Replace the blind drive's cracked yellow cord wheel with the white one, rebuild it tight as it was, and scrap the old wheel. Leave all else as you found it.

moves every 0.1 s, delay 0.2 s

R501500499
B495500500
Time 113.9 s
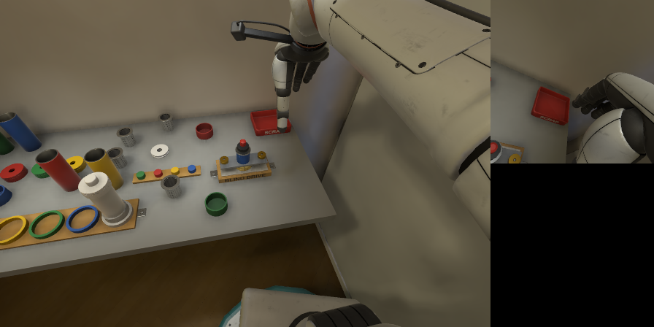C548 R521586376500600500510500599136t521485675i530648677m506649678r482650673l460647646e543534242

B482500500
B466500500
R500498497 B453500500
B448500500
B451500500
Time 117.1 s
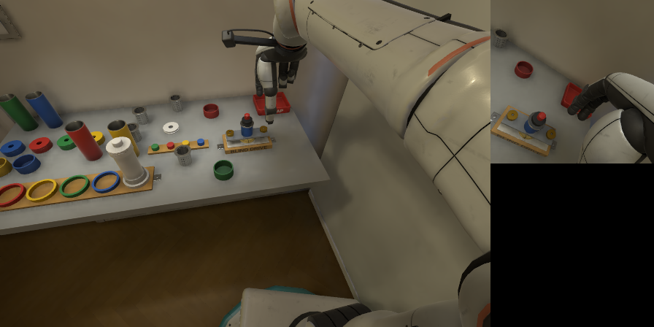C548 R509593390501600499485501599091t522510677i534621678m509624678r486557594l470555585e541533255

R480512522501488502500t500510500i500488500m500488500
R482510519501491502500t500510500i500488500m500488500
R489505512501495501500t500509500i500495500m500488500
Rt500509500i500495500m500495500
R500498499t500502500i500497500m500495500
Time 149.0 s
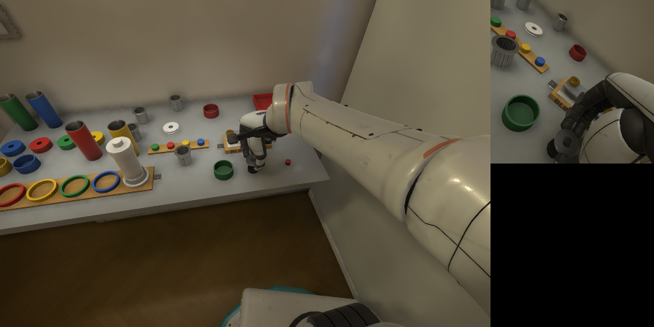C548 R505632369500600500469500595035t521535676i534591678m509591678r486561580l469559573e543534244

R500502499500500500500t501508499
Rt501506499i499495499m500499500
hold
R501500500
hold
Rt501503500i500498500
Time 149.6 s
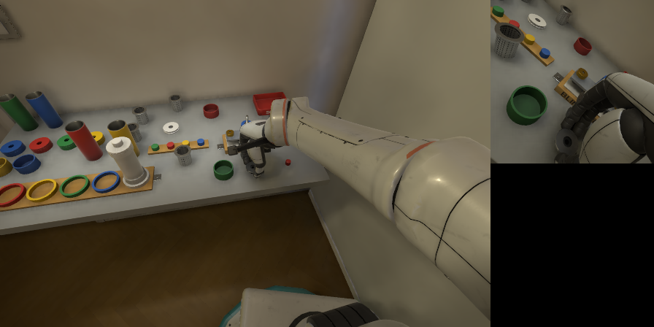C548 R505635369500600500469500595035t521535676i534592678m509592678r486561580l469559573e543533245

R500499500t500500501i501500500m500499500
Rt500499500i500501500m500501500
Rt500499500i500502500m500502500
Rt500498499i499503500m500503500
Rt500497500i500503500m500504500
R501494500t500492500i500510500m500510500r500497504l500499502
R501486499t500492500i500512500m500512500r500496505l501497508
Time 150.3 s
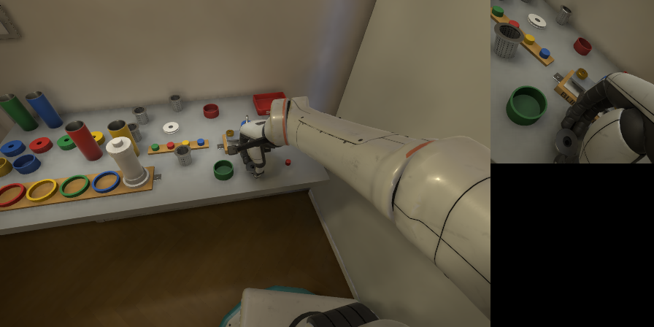C548 R505635369500600500469500595042t521532676i534595679m509595678r486561580l469559573e543533245

R501474500t500495500r500498509l500499506
R500464502t501499500i500503499r500499505l500499503
R499456506r500500503l501500502
R499454511r500500503l501500502
R498456519r500500503l501500502
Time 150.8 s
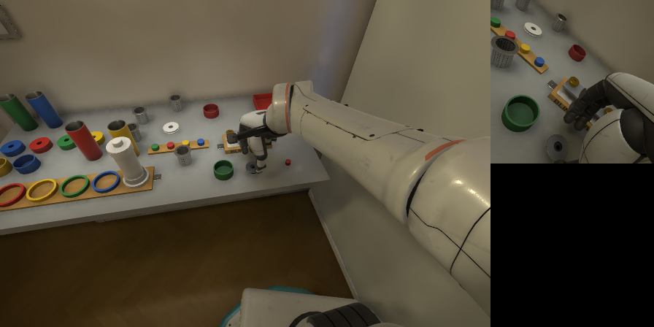C548 R504620370500600500469500595060t521526677i534606678m509607678r486557588l469557579e544534241

R497465527r500500503l500500502
R495474535r500500503l500500502
R494486542l500500502
R494499544
R496512539l501499501
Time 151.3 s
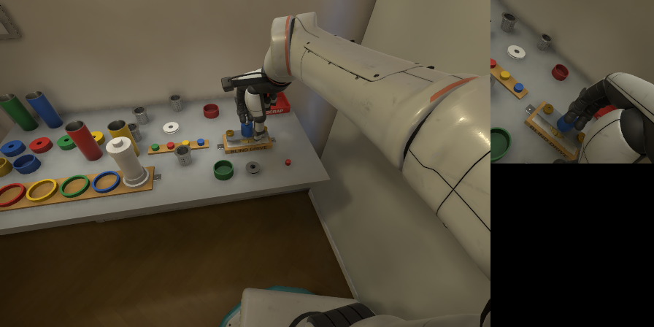C548 R502603386500600500469500595060t522526677i534606678m509607678r486557593l469557583e541533255

R497520528l501499501
R498524515
R500519505
R501509500
hold
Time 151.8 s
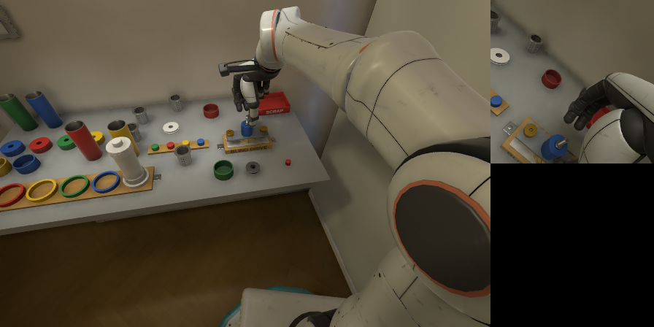C548 R500613399500600499469501595059t522526677i534606678m509607678r486557594l470556584e538533269

R501499499
hold
R501505499t500505500i500496500m500495500
R500514499
R500520500t500505500i500496500m500495500
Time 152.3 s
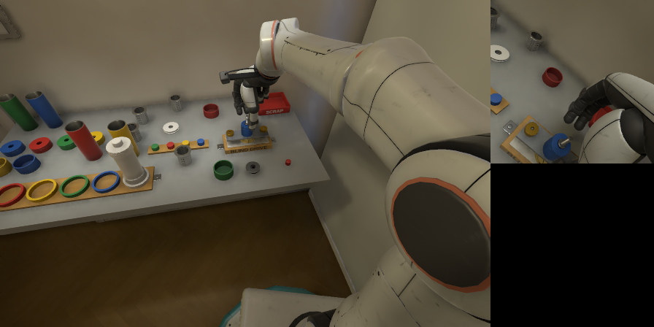C548 R500614399500600500469500595057t522527677i534605678m509606678r486557594l470556584e538533269

R500518500t500504500i500496500m500495500
R501512499t500504500i500496500m500495500
Rt499504500i500496500m500495500
Rt499504500i500496500m500494500
Rt500504500i500496500m500495500
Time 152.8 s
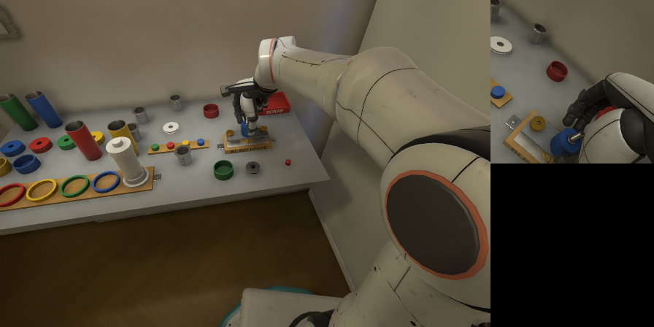C548 R500622399500600500469500595044t522533677i534599678m509598678r486557594l470556584e537533270

Rt500505500i500496500m500494500
Rt500505500i500496500m500494500
Rt500505500i500496500m500494500
Rt500500499i500496500m500500499
R501499499500499500500t500499499i500496500
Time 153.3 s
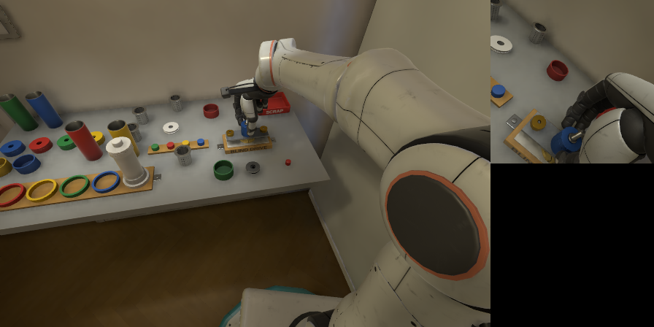C548 R500622399500600500469500595031t521539677i534593678m509590679r486557594l470556584e537533270

Rt500506499i499500500m500496499
Rt501512498i499498499m499493498r500500497l500500497
R500500499t501514497i499497498m499492498r500500496l501501496
R500495499i499495499r500500496
R500486499r500500496l501501496
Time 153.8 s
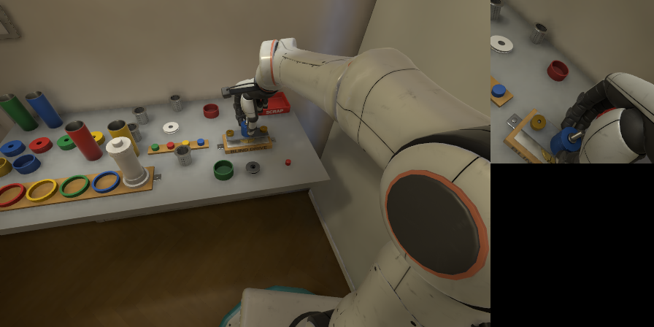C548 R500622399500600500468500595028t522541676i534592678m509589678r486557591l470556582e537533270

R501475499t500511498r500500496
R501466499r500501496l500501497
R501459499r500501496l500501497
R501457499t500513497m500493497r500501496l500501497
R503461495t500514496i499494498m500492497r500501496l500501497
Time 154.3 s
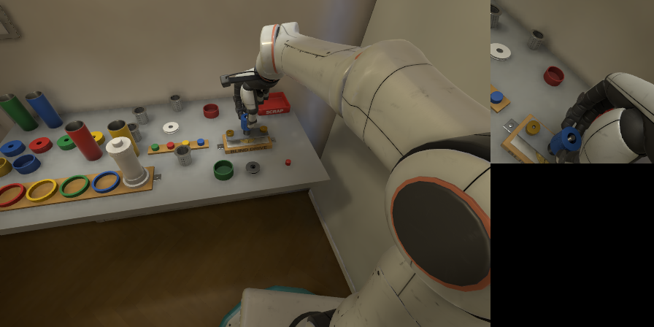C548 R500610399500600500468500595028t522541677i533591678m508589678r486558586l470557577e538533268

R508468490t500515496i499493498m500491497r499501497l500501497
R514485484r499501497l500501498
R519508478r499502498
R522528473
R523539472
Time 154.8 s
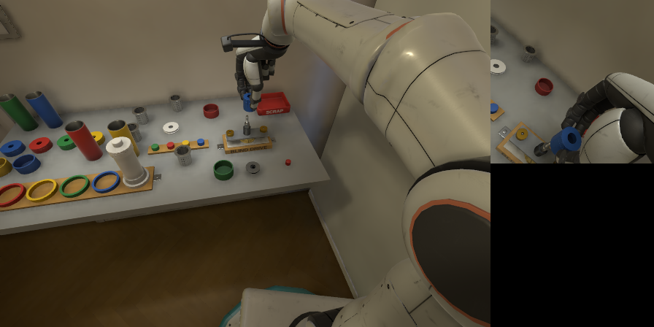C548 R505597393500600500468500595027t521541677i533591678m509589678r486559580l469559573e540533260

R522543474500501500500
R521545475
R520545476
R517544479
R513538485
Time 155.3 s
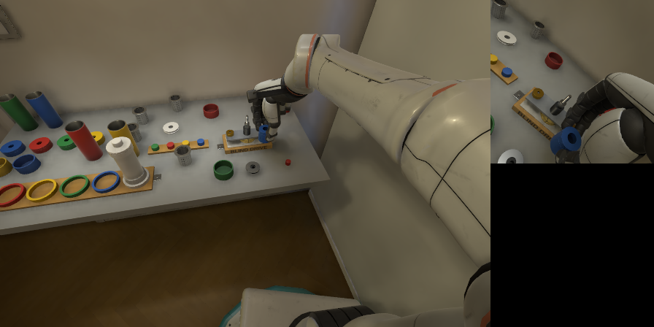C548 R516618380499600501469499595027t521541677i533591678m509589678r485560580l469559572e541533247

R507527493
R502516498
hold
hold
hold
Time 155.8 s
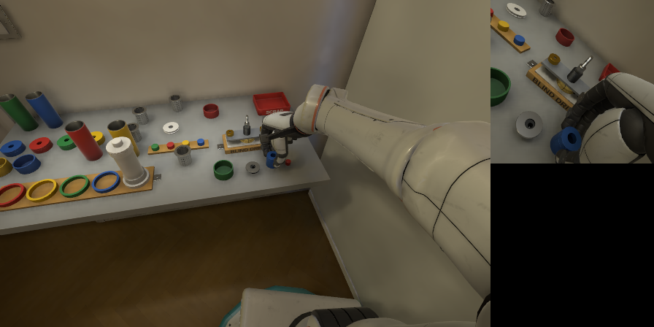C548 R520633375500600501469499595027t521541677i533591678m509588678r485560580l469559572e541533247

Rt500511497i500495498m500493497
Rt500504499i500498499m500498499
R501499499t500499500i500501500m500501500
Rt500499500i499502500m500502500
Rt500499500i500502500m500502500
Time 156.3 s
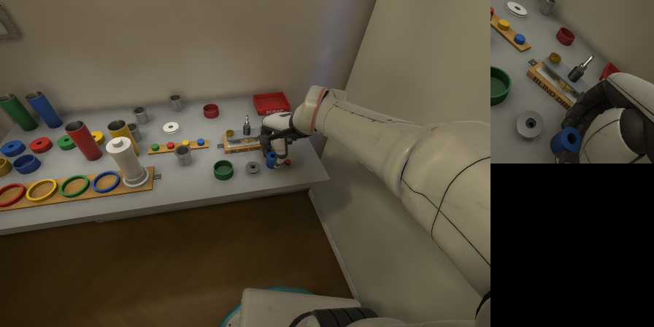C548 R520633375500600500469500595030t521539677i534592678m509589678r485560580l469559572e541533247

R500500500t500498500i500503500m500502500
Rt500495500i500505500m500507500r500499502l500499502
R500498500t500493500i500507501m500510500r501496504l500500504
R501489499t500495500r500498508l501497507
R501479499t500498500i500503500r500499506l501499504
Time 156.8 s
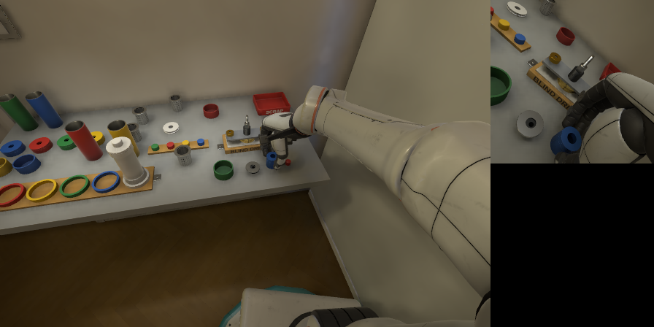C548 R520633375500600500469500595042t521534677i533598678m509597678r486558582l468559574e541533247

R499467501r500500504l501498506
R497458504r500500503l501498504
R492453510r500500503l501498504
R486456517r500500503l500500502
R479463526r500500503l500500502
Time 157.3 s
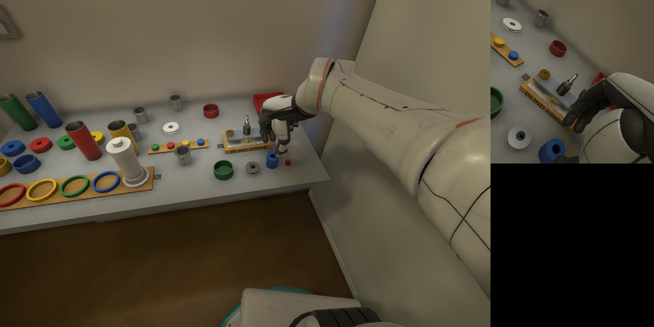C548 R518615377500600501469499595048t521532677i533601678m509601678r486557590l470555583e541533244

R474471532r500500503
R473485534
R473498533
R477515528
R484528519
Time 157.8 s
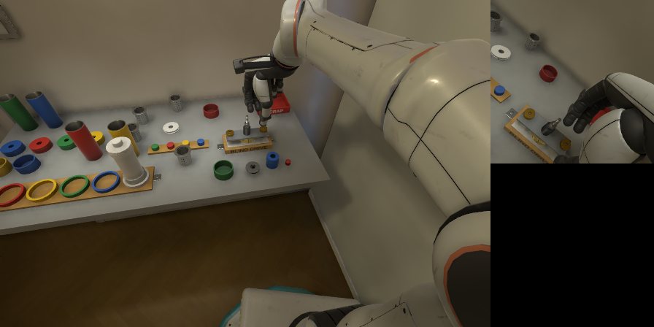C548 R504604395500600499469501595048t521532677i533601678m509601678r486557594l469555585e539533262

R492531510
R498527503
R501517500
hold
hold
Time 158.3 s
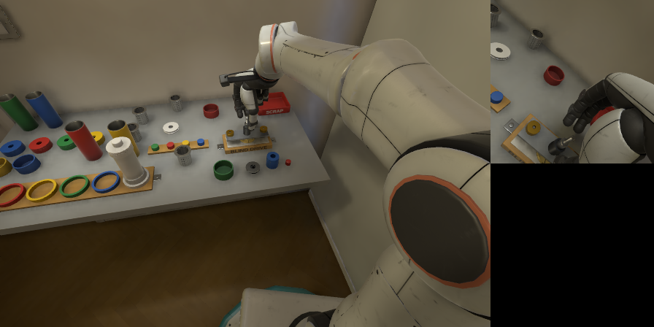C548 R500617399500600500469500595048t521532677i533601678m509601678r486557594l469555585e538533269

hold
R500509499t500503500i500498500m500497500
R500518499500499500500t500506500i500496500m500494500
R500521499i500496500
R501515500t500505500i500496500m500494500
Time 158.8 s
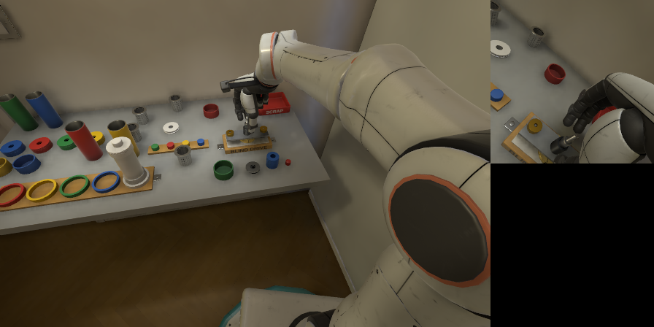C548 R500621399500600500469500595042t521535677i533599678m509598678r486557594l469555585e537533270

R501508499t500504500i500496500m500494500
Rt500504500i500496500m500494500
Rt500505500i500496500m500494500
R501499500t500504500i500496500m500494500
Rt500504500i500496500m500494500
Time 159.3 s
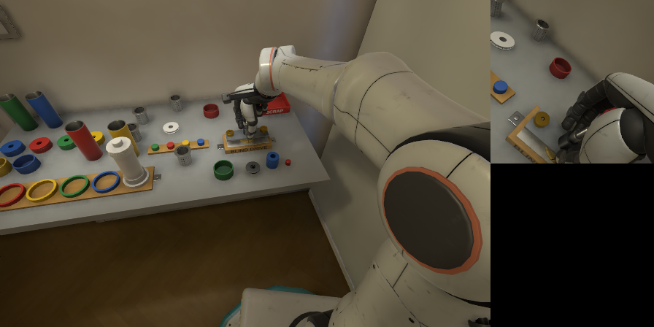C548 R500625399500600500468500595027t521542677i533592678m509589678r486557594l469555585e537534271

Rt500505500i500496500m500494500
Rt500505500i500496500m500494500
Rt500500499i500496500m500499499
Rt500499499i500495500
Ri500495500
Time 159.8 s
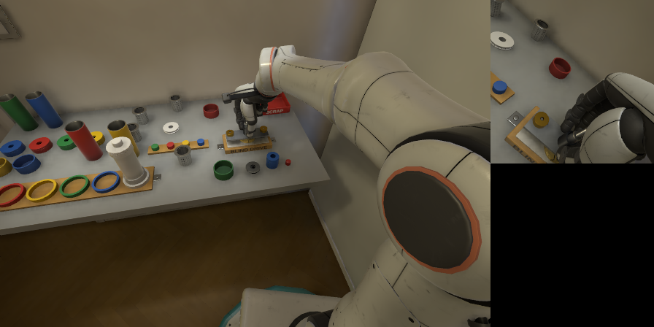C548 R500625399500600500468500595017t522546677i533586678m509582679r486557594l469555585e537534271

R500499499t500503500i500501500m500498500
Rt501508499i500500499m500496499r500500498l501501498
Rr500500496l501501496
Rt500505499m500498499r500500496
Ri499498500m500497499r500500496l501501496
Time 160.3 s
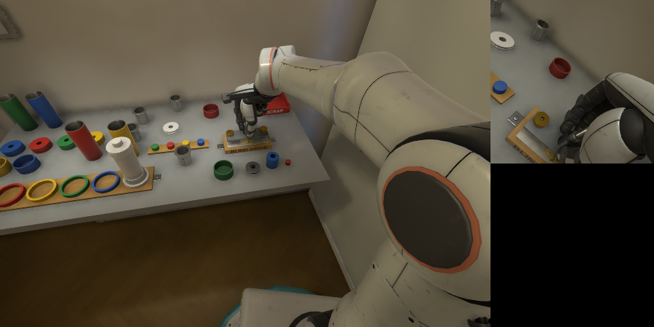C548 R500625399500600500468500595015t522547677i534585678m509582678r486557591l470556582e537534271

Rt500506498m500496498r500500496l501501497
Ri499497499r500501496l500501497
Rr500501496l500501497
Ri500498499r500501496l500501497
R500499499t501507498r500501496l500501497
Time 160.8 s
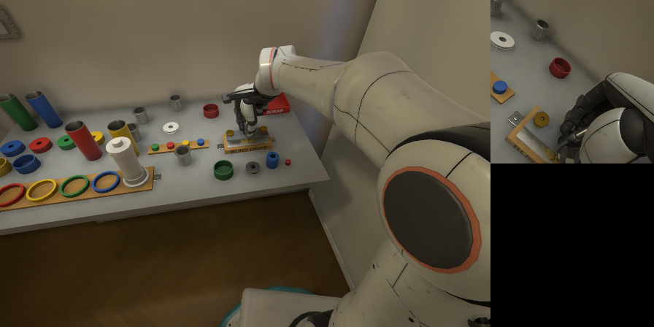C548 R500625399500600500468500595015t521546676i533584678m509582678r486558585l470558577e537534271

Rl500501497
Rr499501497l500501497
Rt501508498i500497499r499502498
Rt501509498m500495498
Rt501510498i499497499r500502499
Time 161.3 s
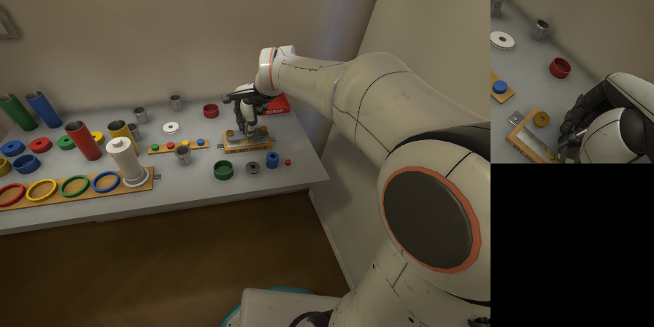C548 R500625399500600500468500595015t521547676i534584678m509582678r486559580l469559573e537534271

R500498499
R500493499
R500485499
R500475499
R500466499
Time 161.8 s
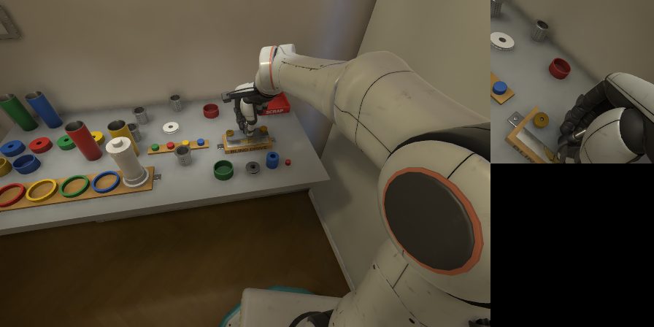C548 R500622399500600500468500595015t521547677i533584677m509582678r486561580l469559572e537534270

R500459499
R500457499
R504462501
R509471505
R516490510
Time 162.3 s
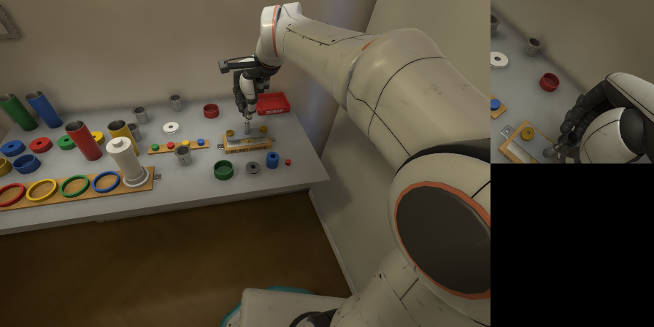C548 R501603399500600501468499595014t522547677i533585678m509582678r486561580l469559572e538533268

R521513515
R527530519
R529539521
R530541522501501500500
R531542522
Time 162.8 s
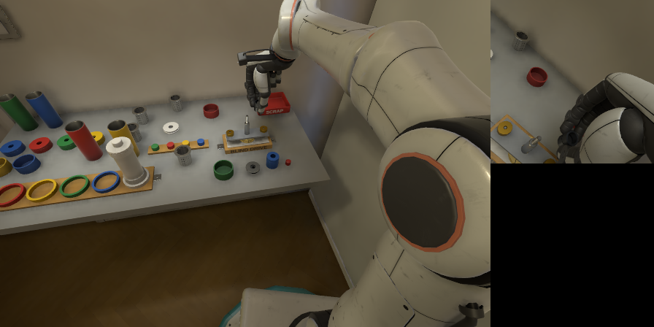C548 R513613409500600499468500595014t522547677i533585678m509582678r486561580l469559572e538534276

R530542521
R527540519
R520535514
R511526507
R504514501
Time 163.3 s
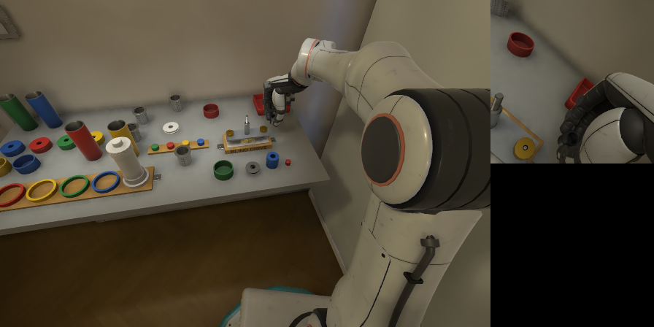C548 R527634419500600499469501595014t522547677i533585678m509582678r486561580l469559572e540539289

R501505499
hold
hold
Rt499507498i500497499m499496498
Rt500502500i500499500m500499500
Rt500499500i500501500m500501500
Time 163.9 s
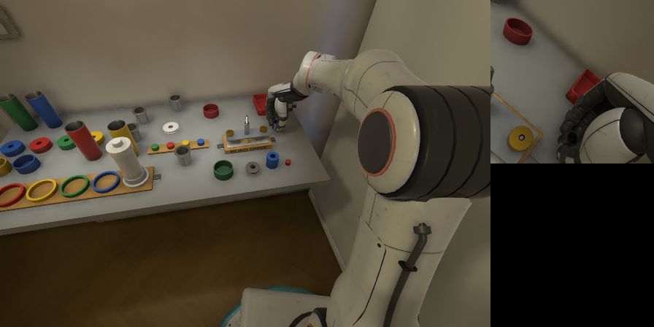C548 R527637419500600500469500595014t522547677i533585678m509582678r486561580l469559572e541539290

Ri500501500
Rt500498500i500502500m500502500
Rt500497500i500502500m500503500
Rt500494500i499506500m500508500r500499502l500499502
R501497499t500487500i500511500m500514500r500496505
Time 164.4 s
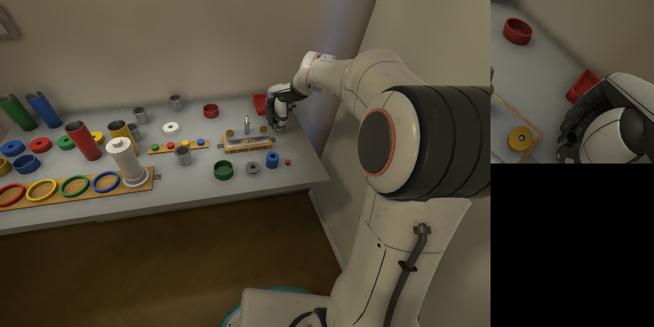C548 R527637419500600500469500595018t522546677i534587678m509584678r486561580l469559572e541539290

R501488499t500483500i500512500m500514500r500497509l501497507
R500479499500501500500t500490500r500500506l501499504
R499475496500504500500t500498500i500503500r500500504l501498508
R496477494500507500500t500503500r500500503
R493479490500510500500l501498504
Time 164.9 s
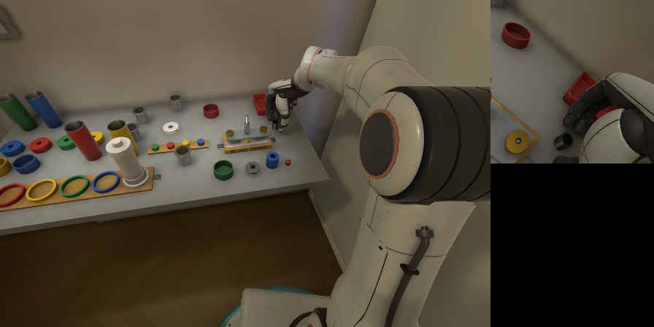C548 R527631419500600500470500596050t522529677i534600678m509600678r486558588l469557578e540538288

R491483487500513500500r500500503l501500502
R490485485500516500500r500500503
R489487484499517500500
R488487484499518499500
R488488483500518499500
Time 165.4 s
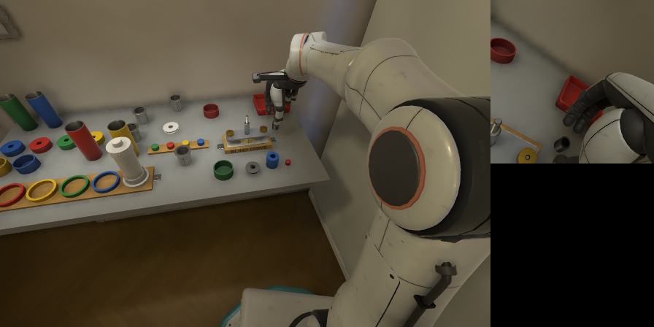C548 R522621412499600500497500600047t522532677i534600678m509601678r486557593l470555584e538535278

R488488483500517500500
R488490482499515500500
R488495483499513499500
R489500486500511499500
R494502492
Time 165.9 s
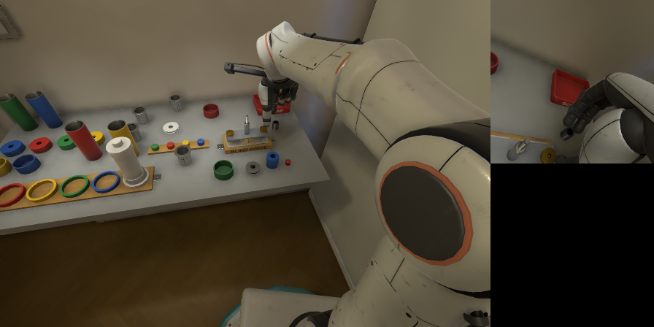C548 R515616404500600501527499596047t522532677i534600678m509601678r486557593l470556584e537534270

R498501496499501500500
hold
hold
hold
hold
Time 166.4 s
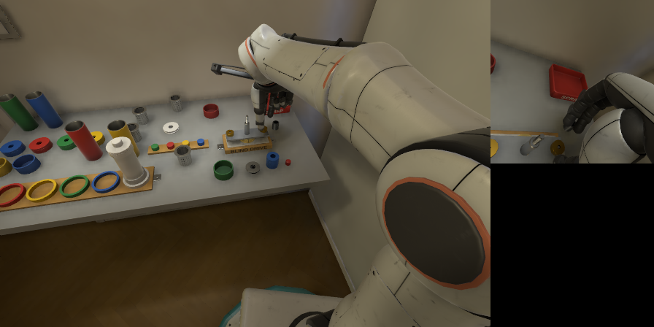C548 R514616402500600501532499595047t522532677i534600678m509601678r486557593l470556584e536533270

R501510499t500506500i500495500m500494500
R501519499t500511500i500489500m500488500
R501522499t499512500i500489500m500487500
R501516499t499511500i500488500m500487500
R501508499t500510500i500493500m500494500
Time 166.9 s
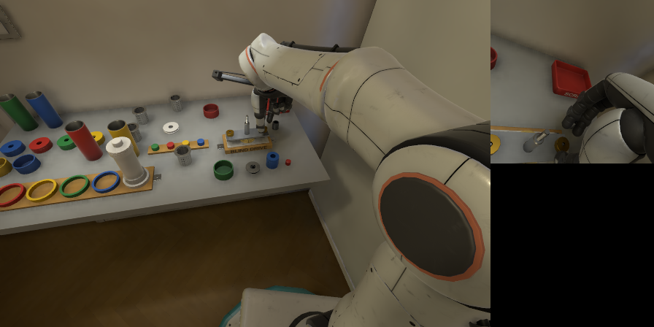C548 R514624401500600500532500595024t521544677i534589678m509588678r486557593l470556584e536534271

Rt500499500i500495500m500495500
Rt501506498i499498499m500495498
Rt502518494i498492497m499489495r500500497l500500497
Rt503532488i498487495m499485492r500500496
Rt504535487i498485495m499484492r500500496l501501496
Rm499483492r499500496l501501496
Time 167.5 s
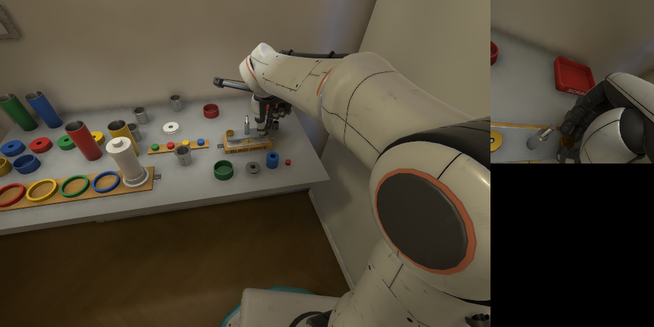C548 R514625401500600500532500595015t521547676i533584678m509583678r486557591l470556583e536534272

Rr499500496
Rr500501496l500501497
Rr500501496l500501497
hold
Rt503533487r500501496l500501497
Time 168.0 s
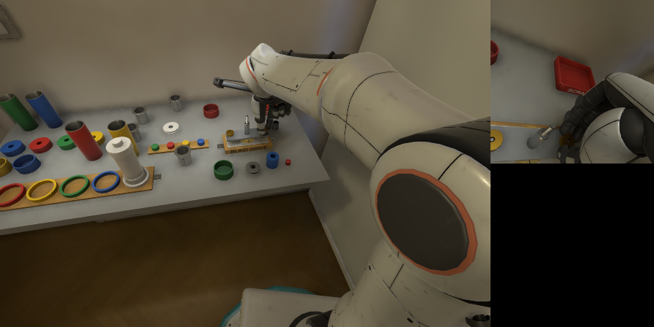C548 R514625401500600500532500595013t521548676i534582677m509582678r486558585l470557577e536534271

R500500500500499500500
R500500500500489500500l500501497
R501500500500479500500r499502498l500501498
R501500500500475500500
R501500500500476500500
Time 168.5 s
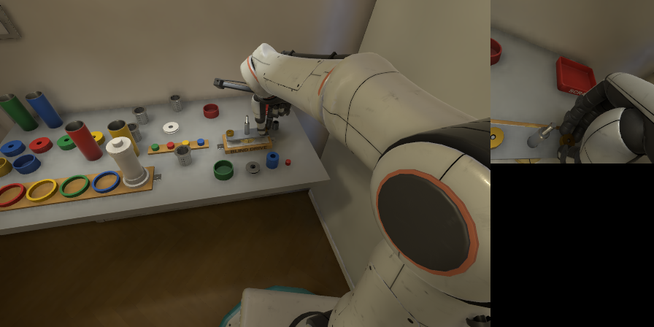C548 R514625401500600500521500598013t522548676i534582677m509582678r486559580l469559573e537534270

R501500500500477501500
R501500500500478501500
R501500500500478501500
R500500500500478501500
R500500500500477501500t501532488m499485493r500501500
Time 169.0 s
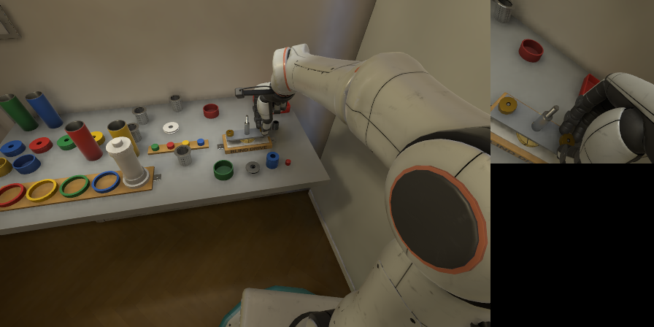C548 R514625401501600500478501598013t522548676i534582678m509582678r486560579l469559572e539534271

R500500499500475501500
R500499500500475501500
R500499500500483501500
R500499500500493501500t501531488
hold
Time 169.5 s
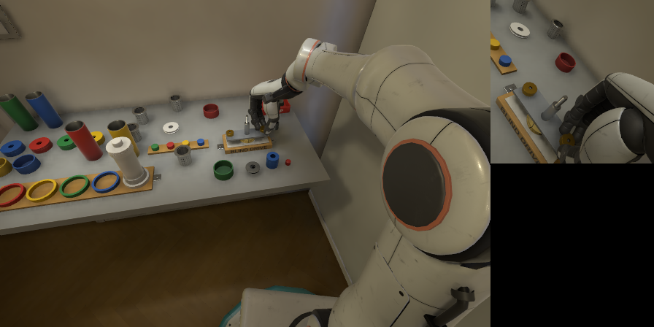C548 R514625401501600500438500578013t522548676i534582677m508582678r486561580l469559572e540535278

hold
Rt500526491i497489496m500488495
Rt500511497i499495499m500495498
Rt500499500i501500500m500501500
Ri500501500
Rt500499500i500502500m500502500
Rt500499500i500503500m500502500
Rt500497500i500505500m500505500r500500501l500500501
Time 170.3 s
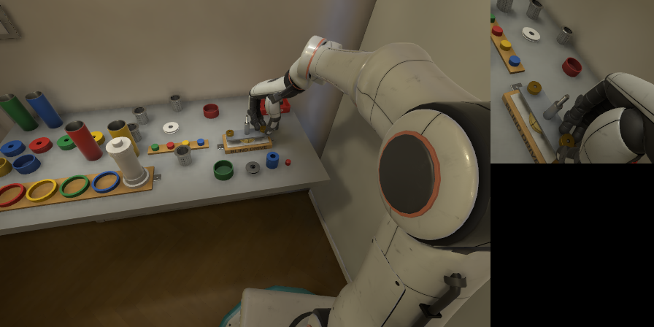C548 R514625401500600500437500577018t522545677i534584678m508584678r486561580l469559572e540535278

Rt499491500i500510500m500512500r500500504l500499502
Rt499486500i499514500m501515500r500498505l501497507
Rt499491500r500497509l501498504
Rt500496500r500499506l501498507
Rr500501505l501499506
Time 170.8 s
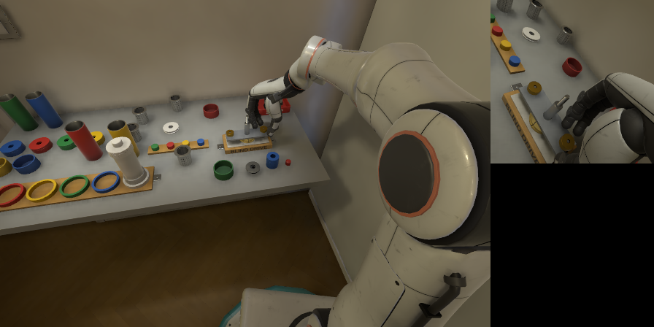C548 R514625401500600500437500577046t521532677i534600678m509600678r486558588l469557578e540535278

Rr500500503l501499506
R497499504500507500500
R494498510500515500500r500499502
R499498516500518500500r500499502
R509499521501519500500
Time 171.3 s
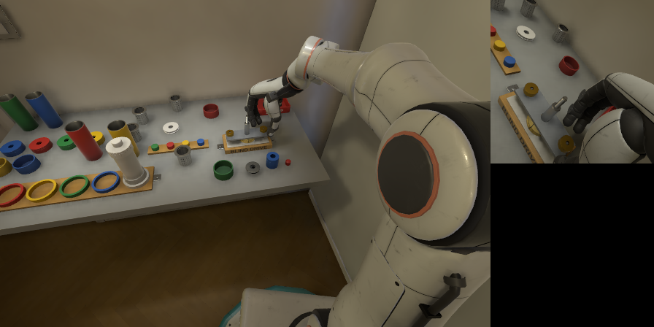C548 R513625404500600499445500584047t521532677i534600678m509601678r486558592l470555584e539535278

R507499524501519500500
R498498524501519500500t500506499
R486499514501516500500t502508499
R477499502501512500500t505508499
R479499486501507500500
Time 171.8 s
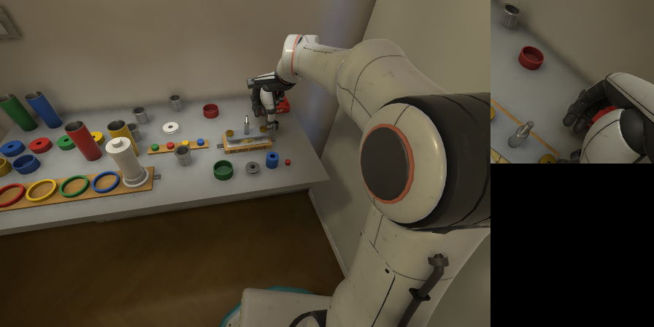C548 R512625415499600499478501598044t516535676i534600678m509601678r486557593l470555585e537537283

R490499474501503499500t506499501
R507499475t502496501
R520500482t500493501
R525500497t497492501
R523500511t493494501
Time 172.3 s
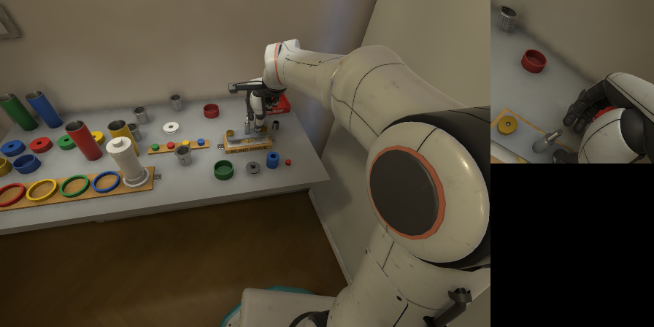C548 R512625406500600501483499598046t528533677i534600678m509601678r486557593l470555585e538534274

R512500522t492500500
R498499526t493506499
R483499518t498510499
R473499504t503511499
R477499487t508508499
